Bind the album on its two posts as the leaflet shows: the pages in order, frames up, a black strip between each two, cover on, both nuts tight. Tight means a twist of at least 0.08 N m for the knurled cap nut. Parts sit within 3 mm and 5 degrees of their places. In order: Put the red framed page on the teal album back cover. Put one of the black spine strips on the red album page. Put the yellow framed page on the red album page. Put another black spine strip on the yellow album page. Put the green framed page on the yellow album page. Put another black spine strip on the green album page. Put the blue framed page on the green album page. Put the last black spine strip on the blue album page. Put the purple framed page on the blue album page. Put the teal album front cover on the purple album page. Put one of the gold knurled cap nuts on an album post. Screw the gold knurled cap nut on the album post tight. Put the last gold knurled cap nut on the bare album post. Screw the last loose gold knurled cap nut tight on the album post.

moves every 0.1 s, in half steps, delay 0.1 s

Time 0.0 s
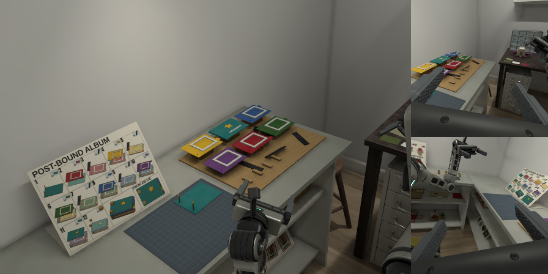C531 R629686526411514456454458578110e700743529 L526670465535509593591521464110e520735408

hold
R500498500 L500498500
R500490500e500490500 L500490500e500490500
R500480500e500480500 L500480500e500480500
R500470500e500470498 L500470500e502470500
R500462500e500462498 L500462500e502462500
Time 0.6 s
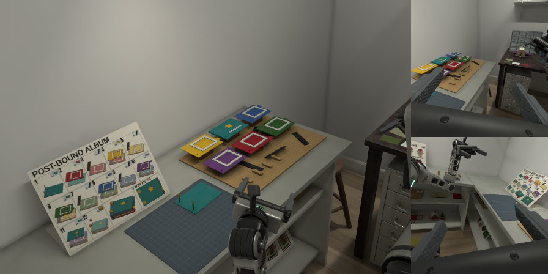C531 R629683526411514456454458578110e700741529 L526667465535509593591521464110e520733408

R500456500e500456500 L500454500e500456500
R500448500e502450506 L500448500e496450500
R500448500e502450506 L500450500e496450500
R500454500e500454504 L500454500e498454500
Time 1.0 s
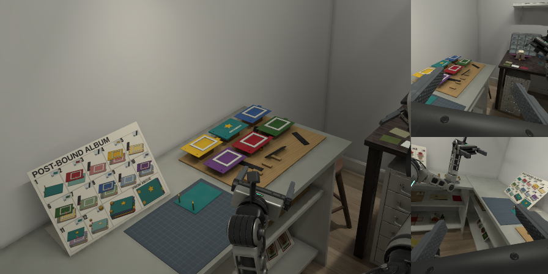C531 R629673526411514456454458578110e700731529 L526657465535509593591521464110e519723408

R500458500e500458502 L500456500e498458500
R500460500e500462500 L500460500e500462500
R500462500e500464498 L500464500e502464500
R500462500e500462498 L500462500e502462500
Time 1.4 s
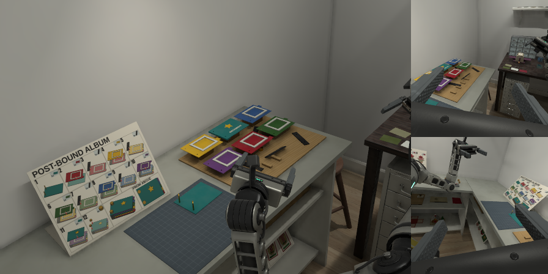C531 R629664526411514456454458578110e701721530 L526648465535509593591521464110e519713408

R500462500e500462498 L500462500e502462500
R500460500e500460500 L500458500e500460500
R500460500e500460500 L500460500e500460500
R500458500e500460500 L500460500e500460500
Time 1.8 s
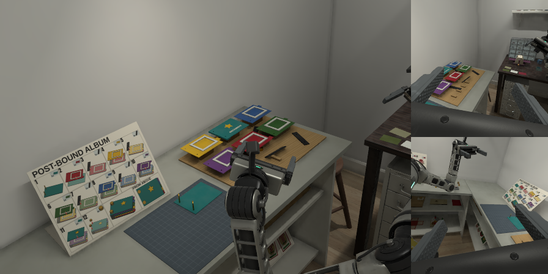C531 R629655526411514456454458578110e701713530 L526639465535509593591521464110e519705408

R500458500e500458500 L500458500e500458500
R500458500e500458500 L500458500e500458500
R500460500e500460500 L500460500e500460500
R500460500e500460500 L500460500e500460500
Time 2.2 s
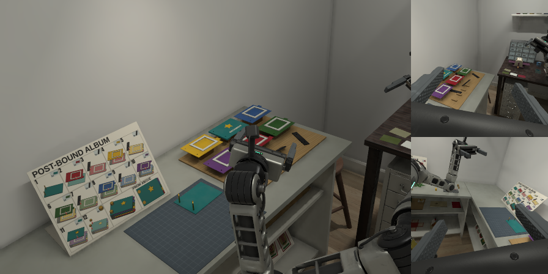C531 R629646526411514456454458578110e701704530 L526630465535509593591521464110e519696408

R500462500e500462498 L500462500e502462500
R500460500e500460500 L500460500e500460500
R500460500e500462500 L500460500e500460500
R500460500e500460500 L500460500e500460500
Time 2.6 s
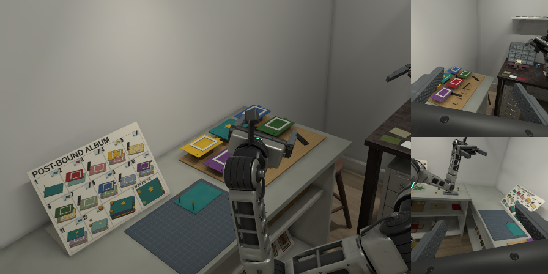C531 R629637526411514456454458578110e701695530 L526621465535509593591521464110e519687408

R500462500e500462498 L500462500e502462500
R500468500e498466496 L500466500e504466498
R500476500e498474492 L500476500e506474498
R500486500e498484494 L500486500e504486500
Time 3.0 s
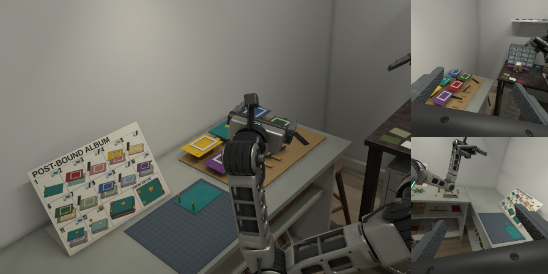C531 R629629526411514456454458578110e700687529 L526613465535509593591521464110e519679408

R500494500
hold
hold
hold
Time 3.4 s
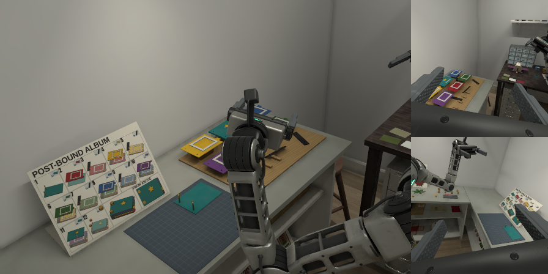C531 R629627526411514456454458578110e700685529 L526611465535509593591521464110e520677408

hold
B502500496
B507500485
B513500471
B519499458
